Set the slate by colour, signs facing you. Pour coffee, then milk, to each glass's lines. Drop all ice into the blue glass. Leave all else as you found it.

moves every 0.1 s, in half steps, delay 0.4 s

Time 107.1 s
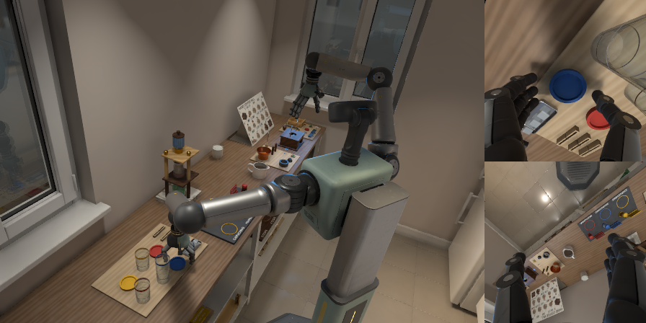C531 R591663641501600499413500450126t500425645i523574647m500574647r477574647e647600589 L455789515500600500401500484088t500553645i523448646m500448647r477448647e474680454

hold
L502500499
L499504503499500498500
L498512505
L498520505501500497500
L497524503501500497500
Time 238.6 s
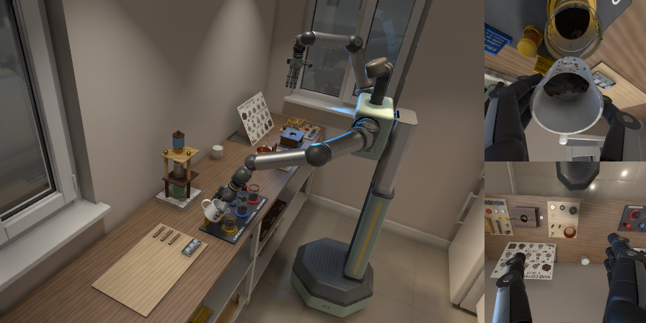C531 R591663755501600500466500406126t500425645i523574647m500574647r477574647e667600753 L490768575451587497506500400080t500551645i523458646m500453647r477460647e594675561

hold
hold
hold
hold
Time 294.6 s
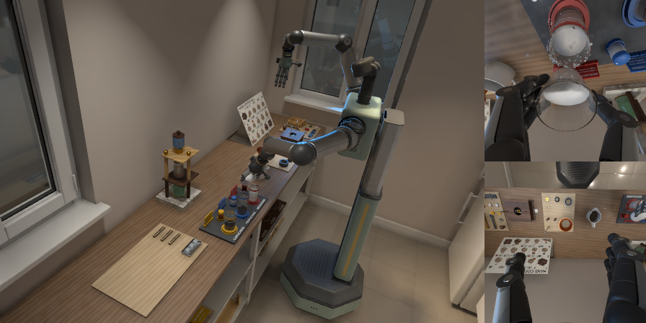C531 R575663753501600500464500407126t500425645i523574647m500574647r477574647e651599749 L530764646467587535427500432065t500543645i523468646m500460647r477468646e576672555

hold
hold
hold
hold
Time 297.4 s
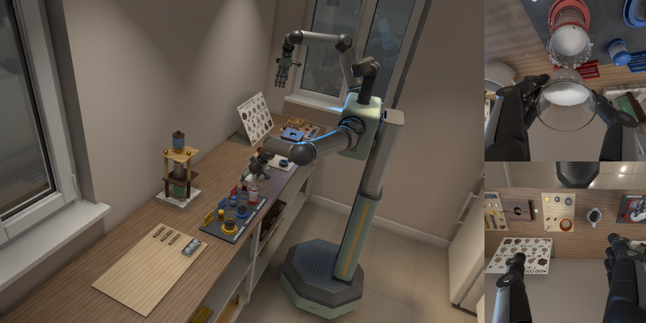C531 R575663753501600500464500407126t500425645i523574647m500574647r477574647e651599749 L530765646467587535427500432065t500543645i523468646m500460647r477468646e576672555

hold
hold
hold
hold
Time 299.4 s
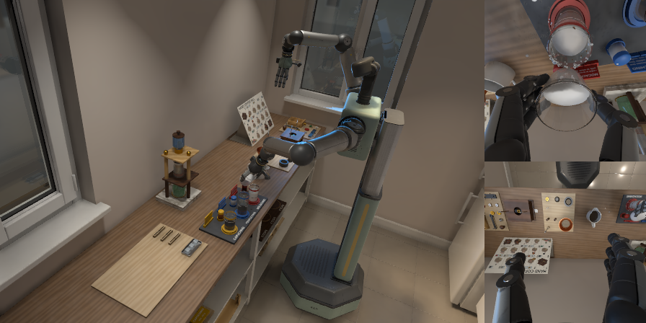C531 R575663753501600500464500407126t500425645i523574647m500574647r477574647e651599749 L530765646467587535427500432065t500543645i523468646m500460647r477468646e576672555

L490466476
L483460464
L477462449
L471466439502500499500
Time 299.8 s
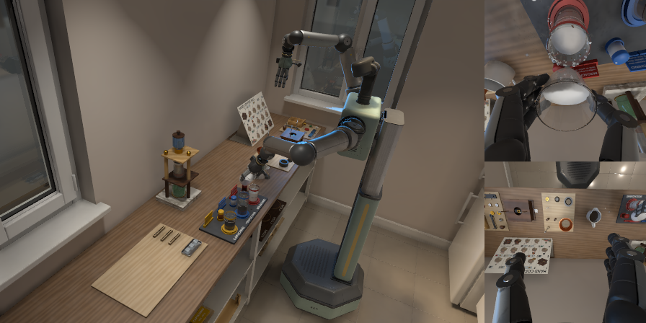C531 R575663753501600500464500407126t500425645i523574647m500574647r477574647e651599749 L530763645467587535427500432065t500543645i523468646m500460647r477468646e578672553

L468470431
L467478429
L469488435
L474494446
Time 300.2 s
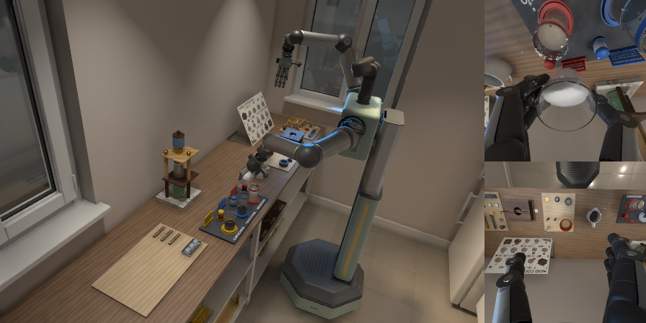C531 R575663753501600500464500407126t500425645i523574647m500574647r477574647e651599749 L525756636467587535427500432065t500543645i523468646m500460647r477468646e585671546

L482496460
L490496476
L497496486
hold
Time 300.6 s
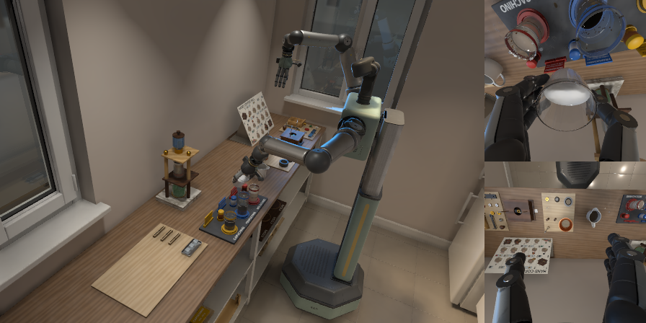C531 R575663753501600500464500407126t500425645i523574647m500574647r477574647e651599749 L518753623467587536427501432065t500543645i523468646m500460647r477468646e590672542

hold
hold
hold
hold
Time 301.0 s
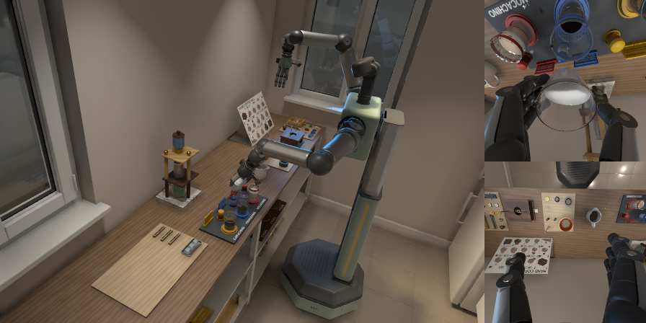C531 R575663753501600500464500407126t500425645i523574647m500574647r477574647e651599750 L515753616467587536427500432065t500543645i523468646m500460647r477468646e592673540

hold
hold
L503496501
hold
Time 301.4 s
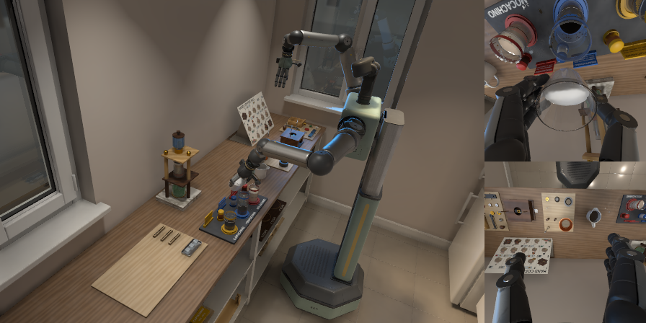C531 R575663753501600500464500407126t500425645i523574647m500574647r477574647e651599750 L515753616467587536427500432065t500543645i523468646m500460647r477468646e592673540

hold
hold
hold
hold
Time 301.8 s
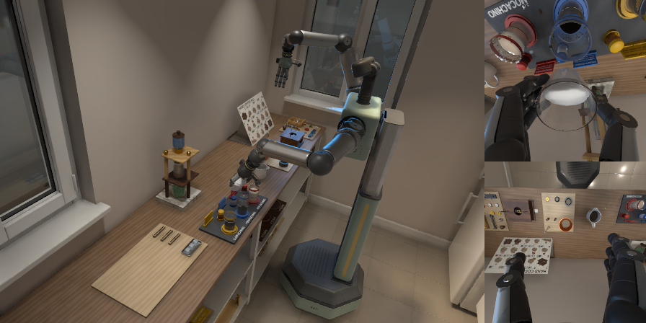C531 R575663753501600500464500407126t500425645i523574647m500574647r477574647e651599749 L515753616467587536427500432065t500543645i523468646m500460647r477468646e592673541

hold
hold
hold
L504510500504498505500
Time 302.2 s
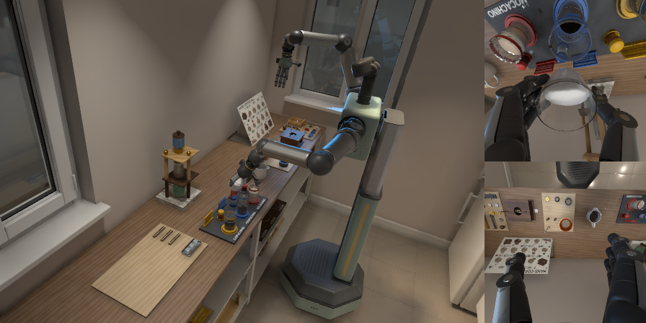C531 R575663753501600500464500407126t500425645i523574647m500574647r477574647e651599749 L515753616467587536427500432065t500543645i523468646m500460647r477468646e592673541

L504522500511498511500
L506518498518500518500
L506508498522500523500
L506500498522500521500
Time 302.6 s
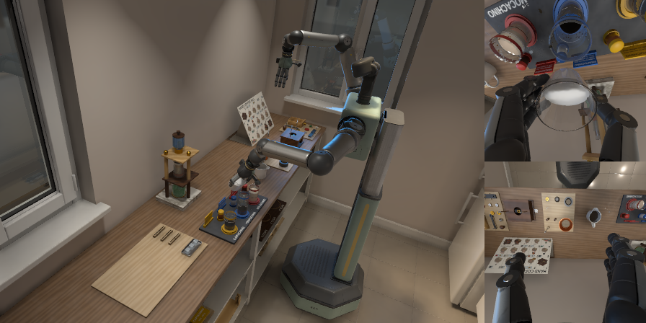C531 R575663753501600500464500407126t500425645i523574647m500574647r477574647e651599749 L514753616466587536427500432065t500543645i523468646m500460647r477468646e593674540

L506498500520500518500
L504496500514500514500
L504496500508500510500
L504496500505500507500
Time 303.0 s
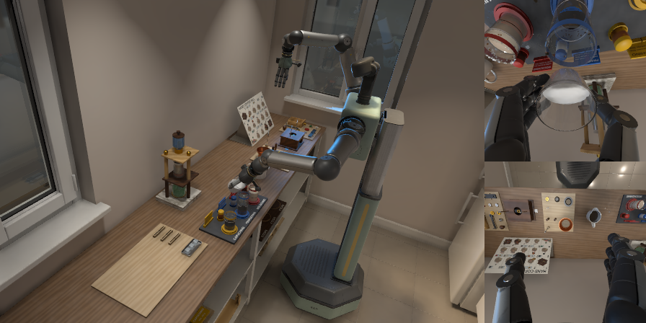C531 R575663753501600500464500407126t500425645i523574647m500574647r477574647e651599749 L515757616455576547428500431065t500543645i523468646m500460647r477468646e602677535

L504496500504500505500
L504496500504500505500
L504496498504500505500
L504496498506500504500
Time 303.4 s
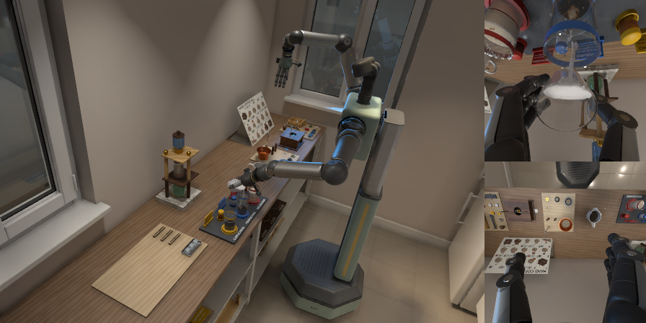C531 R575663753501600500464500407126t500425645i523574647m500574647r477574647e651599749 L515757616449568553428500431065t500543645i523468646m500460647r477468646e607678533

L504496500506500504500
L504496500504500505500
L503496501504500505500
L503496501504500505500
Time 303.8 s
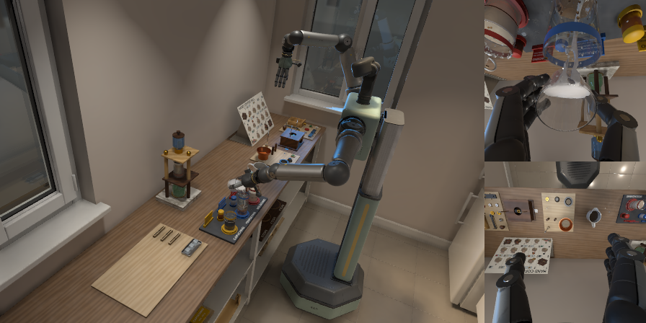C531 R575663753501600500464500407126t500425645i523574647m500574647r477574647e651599749 L515757616447565555427500431065t500543645i523468646m500460647r477468646e608679532

L504496500504500505500
L504496500504500505500
L504496500503500503500
L504496498503500503500
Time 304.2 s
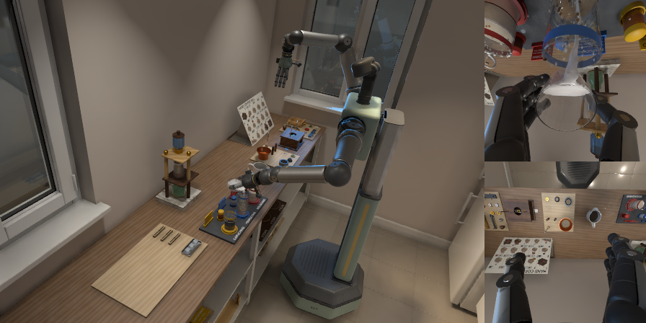C531 R575663753501600500464500407126t500425645i523574647m500574647r477574647e651599749 L515757616445561558428500431065t500543645i523468646m500460647r477468646e609679532

L504496498504500505500
L504496500504500505500
L504496500504500505500
hold
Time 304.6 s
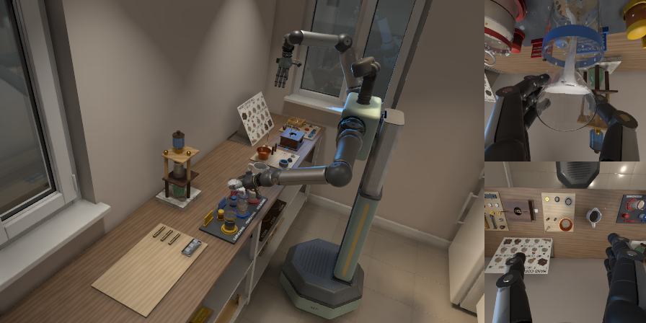C531 R575663753501600500464500407126t500425645i523574647m500574647r477574647e651599749 L515756616444558559428500431065t500543645i523468646m500460647r477468646e610679531

hold
L503496503497500499500
L502498504493500494500
L500496504486500486500
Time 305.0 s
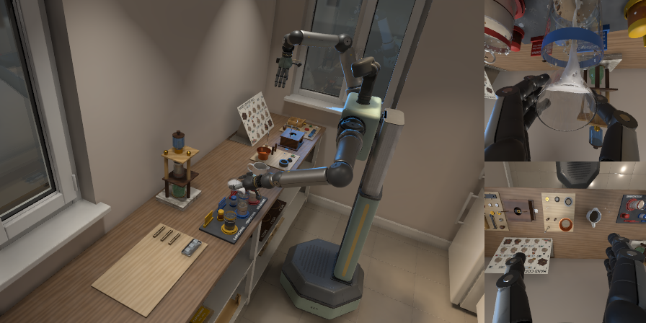C531 R575663753501600500464500407126t500425645i523574647m500574647r477574647e651599749 L515756615442554561427500431065t500543645i523468646m500460647r477468646e610679531

L498496505478500479500
L499494507472500475500
L500492504472500473500
L499490503472500475500
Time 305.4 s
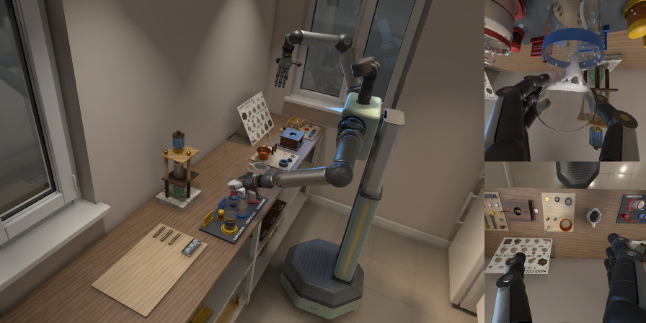C531 R575663753501600500464500407126t500425645i523574647m500574647r477574647e651599749 L515757616444558559428500431065t500543645i523468646m500460647r477468646e609679532

L501488502473500476500
L502488504479500480500
L503492501487500488500
L504494500493500494500
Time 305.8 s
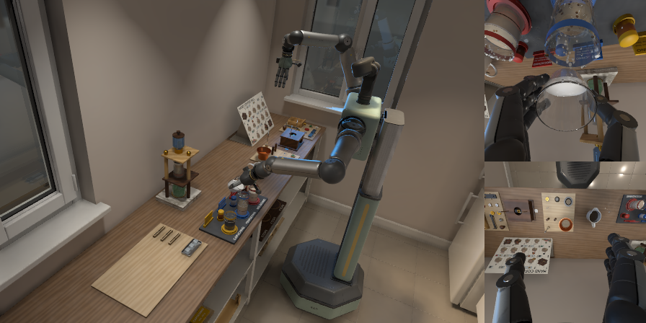C531 R575663753501600500464500407126t500425645i523574647m500574647r477574647e651599749 L515757616457577546427500431065t500543645i523468646m500460647r477468646e599677536

hold
hold
hold
hold
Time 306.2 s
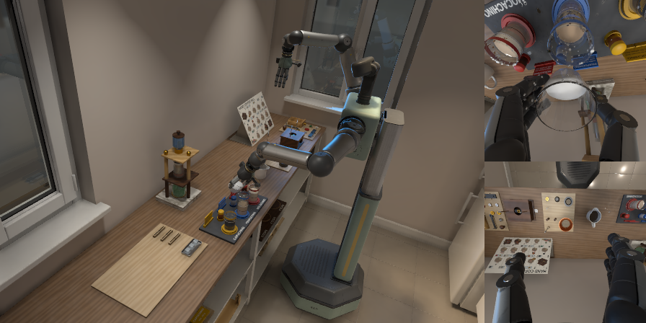C531 R575663754501600500464500407126t500425645i523574647m500574647r477574647e651599750 L515756616467588535427500431065t500543645i523468646m500460647r477468646e592674541

hold
L503496501
hold
hold
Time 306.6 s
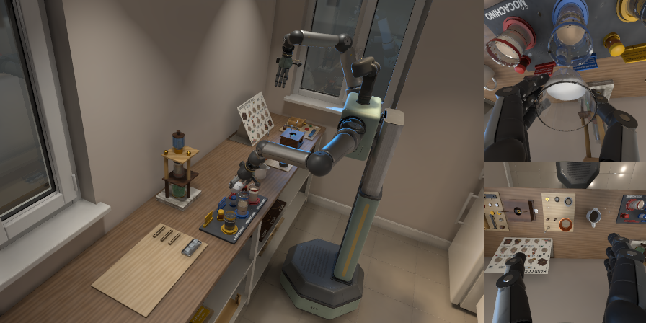C531 R575663753501600500464500407126t500425645i523574647m500574647r477574647e651599749 L515756616467588535427500431065t500543645i523468646m500460647r477468646e592674541

hold
hold
hold
hold
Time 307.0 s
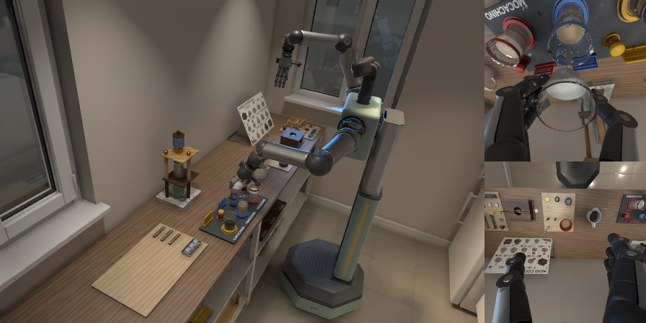C531 R575663753501600500464500407126t500425645i523574647m500574647r477574647e651599749 L515756616467588535427500431065t500543645i523468646m500460647r477468646e592674541

hold
hold
hold
L501490497
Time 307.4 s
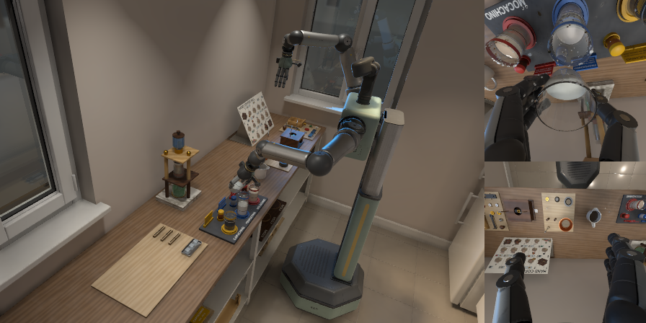C531 R575663753501600500464500407126t500425645i523574647m500574647r477574647e651599749 L515756616467588535427500431065t500543645i523468646m500460647r477468646e591674541

L497482493500496500500
L492474480501492502500
L485470467501488502500
L475474450500482500500
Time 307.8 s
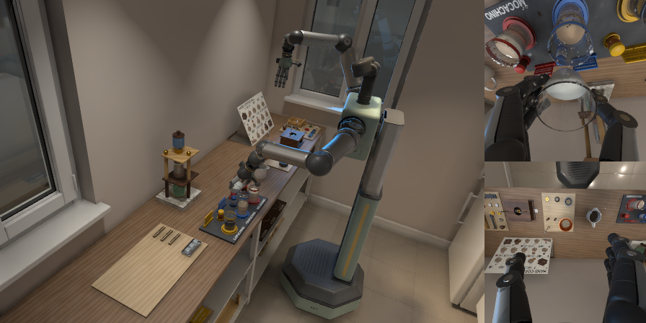C531 R575663753501600500464500407126t500425645i523574647m500574647r477574647e651599749 L515756616467588535427500431065t500543645i523468646m500460647r477468646e592674541

L469484439500478500500
L464502428500474500500
L462520423500472500500
L460532423499472503500
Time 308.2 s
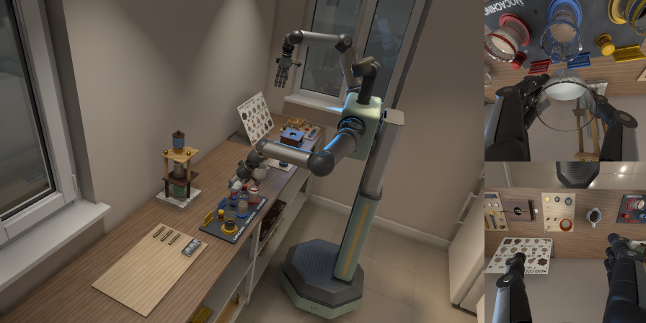C531 R575663753501600500464500407126t500425645i523574647m500574647r477574647e651599749 L512751610464588533433500426065t500543645i523468646m500460647r477468646e594674539

Re495502498 L464536426499474503500e493498505
L471530440498478501500
L477520455499484503500
L489516472500490500500
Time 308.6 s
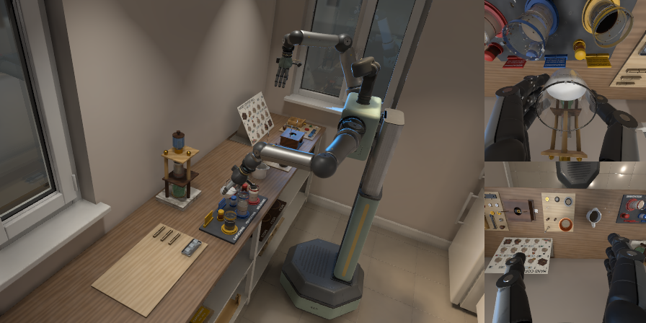C531 R575663753501600500464500407126t500425645i523574647m500574647r477574647e651599750 L504752596460588527446501416065t500543645i523468646m500460647r477468646e595675538

L496506484500494500500
L500500496
hold
hold
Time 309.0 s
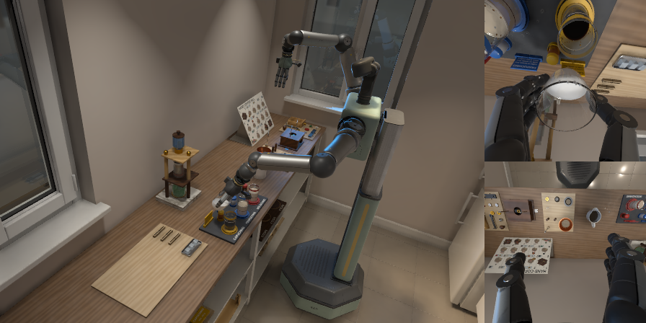C531 R575663753501600500464500407126t500425645i523574647m500574647r477574647e651599750 L496760583456588519460500408065t500543645i523468646m500460647r477468646e594675539

hold
hold
L503494501
hold
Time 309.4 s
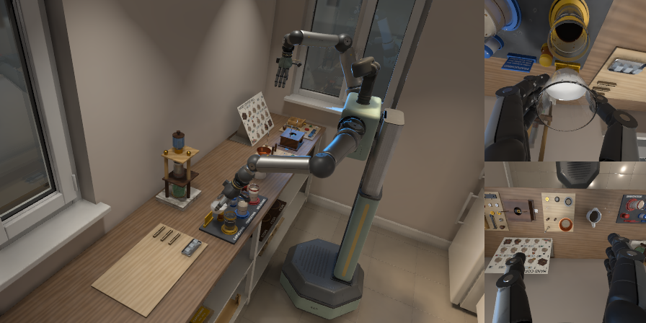C531 R575663753501600500464500407126t500425645i523574647m500574647r477574647e651599750 L495762580455588518463500407065t500543645i523468646m500460647r477468646e594675539

hold
L503494501
hold
hold
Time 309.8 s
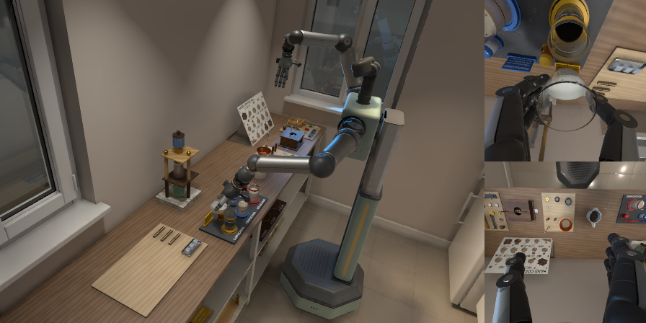C531 R575663753501600500464500407126t500425645i523574647m500574647r477574647e651599750 L495761580455588518463500407065t500543645i523468646m500460647r477468646e594675539

L505510502503500507500
L506524504507500517500
L507522501510498524500
L507508501512500530500
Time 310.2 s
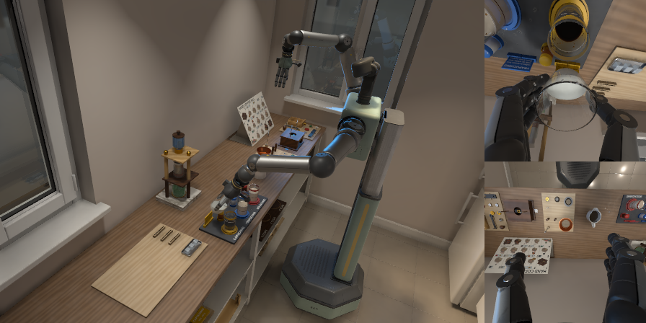C531 R575663753501600500464500407126t500425645i523574647m500574647r477574647e651599750 L495761580455588518463500407065t500543645i523468646m500460647r477468646e594675539

L508500499514500533500
L508498499514500533500
L509496501512500534500
L508496499512500534500
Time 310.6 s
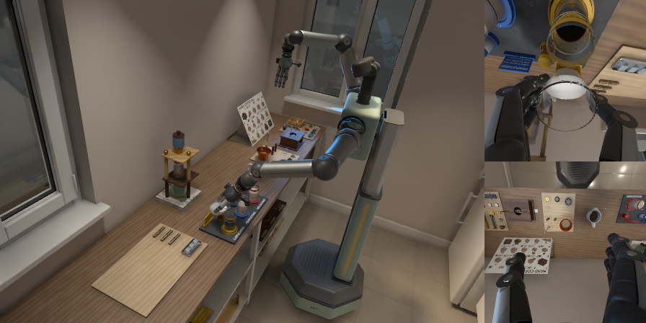C531 R575663753501600500464500407126t500425645i523574647m500574647r477574647e651599750 L495765581446582521463500407065t500543645i523468646m500460647r477468646e598677537

L510496498512500530500
L507494497509500522500
L506494500506500515500
L504494500504500509500
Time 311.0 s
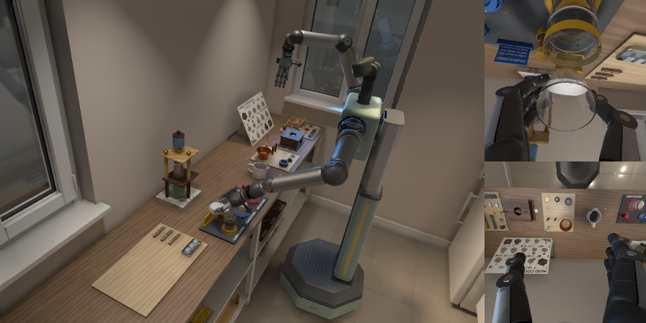C531 R575663753501600500464500407126t500425645i523574647m500574647r477574647e651599750 L496765581427562529463500407065t500543645i523468646m500460647r477468646e608679532

L504494500503500507500
L504496500503500507500
L505496502503500507500
L505496502500500506500
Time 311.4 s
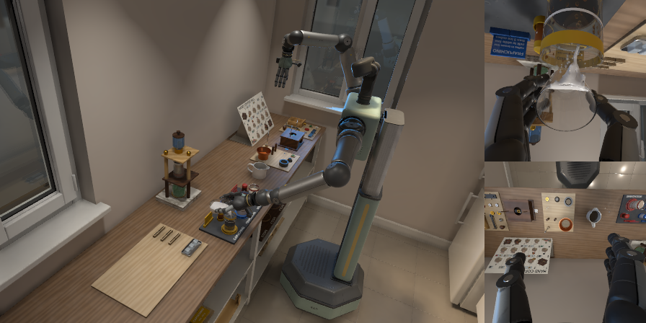C531 R575663753501600500464500407126t500425645i523574647m500574647r477574647e651599750 L497765580419549532463500407065t500543645i523468646m500460647r477468646e608680532

L504496500500500506500
L504496500503502507500
L504496500503502507500
L504496500502500506500
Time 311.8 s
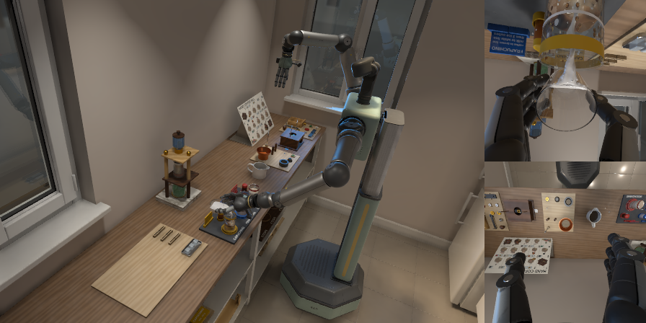C531 R575663753501600500464500407126t500425645i523574647m500574647r477574647e651599750 L497765580417545533463500407065t500543645i523468646m500460647r477468646e608680532

L504496500502498506500
L504494500503500507500
L504496500503500507500
L504496500503500507500
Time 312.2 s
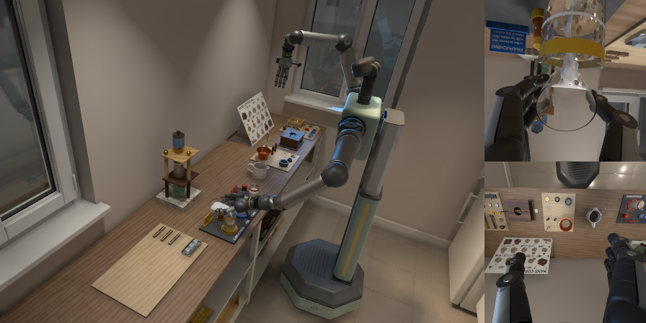C531 R575663753501600500464500407126t500425645i523574647m500574647r477574647e651599750 L497765580415540534463500407065t500543645i523468646m500460647r477468646e606681533

L505496502503500507500
L504496500503500507500
L504496500501500508500
hold
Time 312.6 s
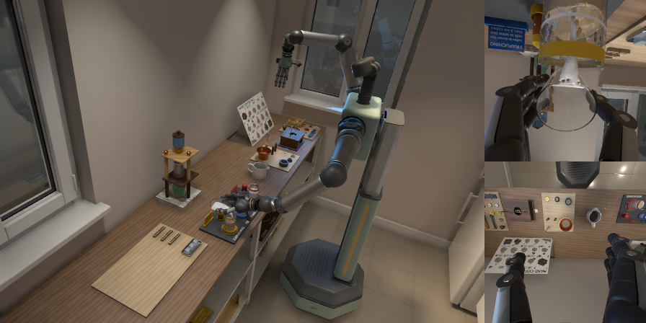C531 R575663753501600500464500407126t500425645i523574647m500574647r477574647e651599750 L497764580413536535463500407065t500543645i523468646m500460647r477468646e605681533

L503496501499500498500
L501496502497500493500
L497496503493500483500
L495498504489500474500
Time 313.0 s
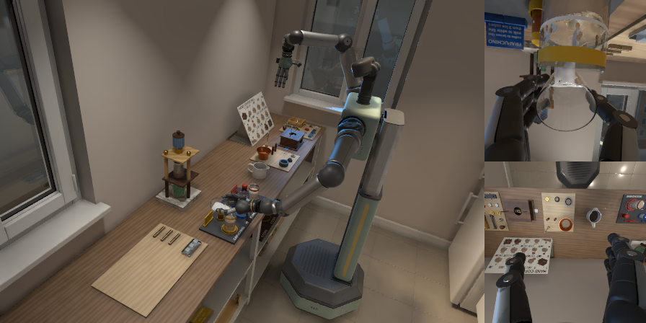C531 R575663753501600500464500407126t500425645i523574647m500574647r477574647e651599750 L498764580411530535463500407065t500543645i523468646m500460647r477468646e603682534

L495496504487500469500
L497498503486500465500
L496496506488500464500
L497496503485500463500
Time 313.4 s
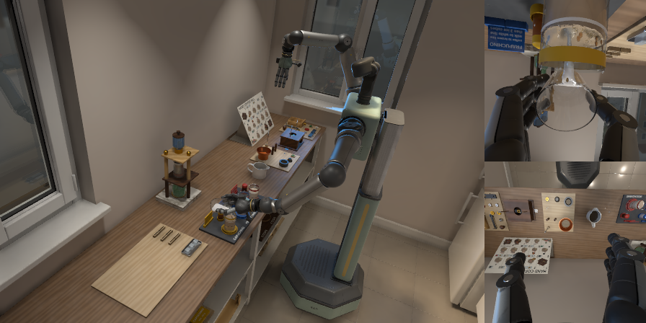C531 R575663753501600500464500407126t500425645i523574647m500574647r477574647e651599750 L497765580414539534463500407065t500543645i523468646m500460647r477468646e607680533

L498496501485500463500
L499494503486500465500
L499492503486500465500
L501490502486500467500
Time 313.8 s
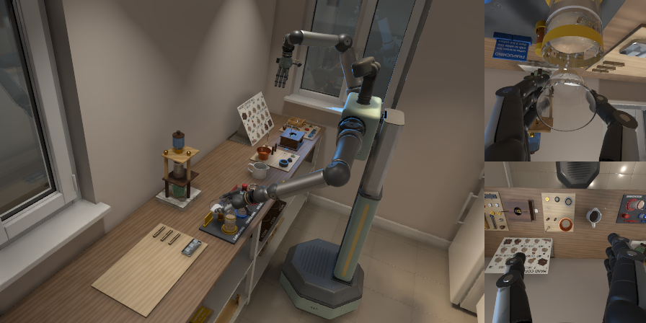C531 R575663753501600500464500407126t500425645i523574647m500574647r477574647e651599750 L496765581426560530463500407065t500543645i523468646m500460647r477468646e608679532

L503488503490498476500e457498528
L505492502494498485500e473502519
L504496500
hold
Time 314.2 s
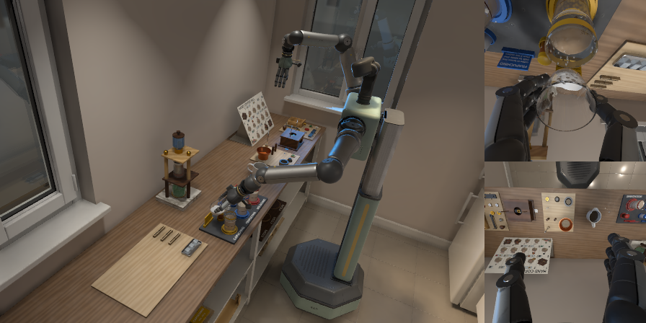C531 R575663753501600500464500407126t500425645i523574647m500574647r477574647e651599750 L495765581447582522463500407065t500543645i523468646m500460647r477468646e597677537

L504496500
hold
hold
hold
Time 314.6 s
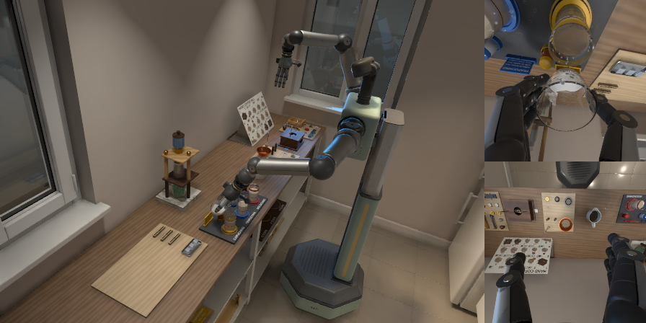C531 R575663753501600500464500407126t500425645i523574647m500574647r477574647e651599750 L496764581455587518464500407065t500543645i523468646m500460647r477468646e594677539

hold
hold
hold
hold
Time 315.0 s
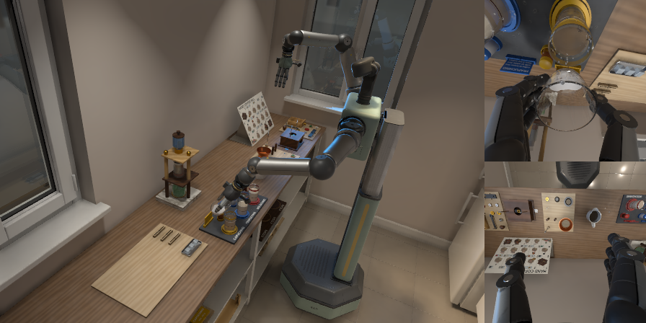C531 R575663753501600500464500407126t500425645i523574647m500574647r477574647e651599750 L496764581455587518464500407065t500543645i523468646m500460647r477468646e594677539

hold
L503496501
hold
hold
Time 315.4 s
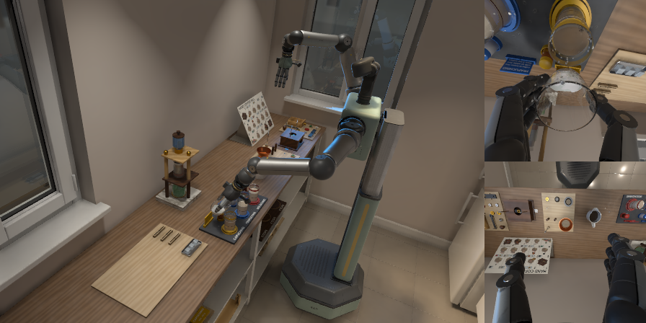C531 R575663753501600500464500407126t500425645i523574647m500574647r477574647e651599750 L496764581455587518463500407065t500543645i523468646m500460647r477468646e594677539

hold
hold
hold
hold
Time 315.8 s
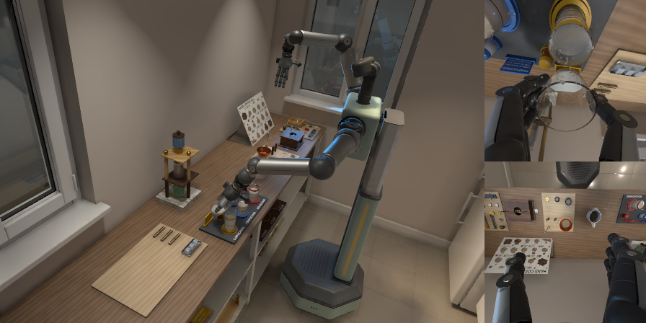C531 R575663753501600500464500407126t500425645i523574647m500574647r477574647e651599750 L496764581455587518464500407065t500543645i523468646m500460647r477468646e594677539

hold
hold
hold
hold
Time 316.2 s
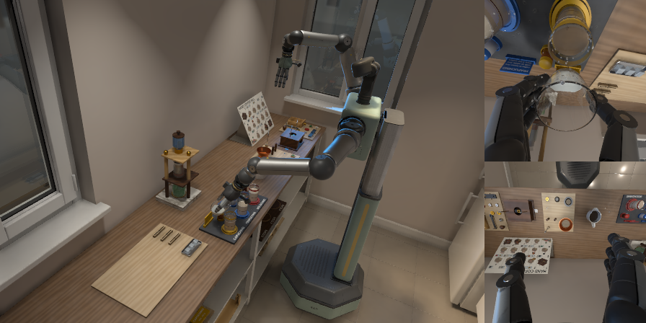C531 R575663753501600500464500407126t500425645i523574647m500574647r477574647e651599750 L496764581455587518464500407065t500543645i523468646m500460647r477468646e594677539

hold
hold
hold
hold
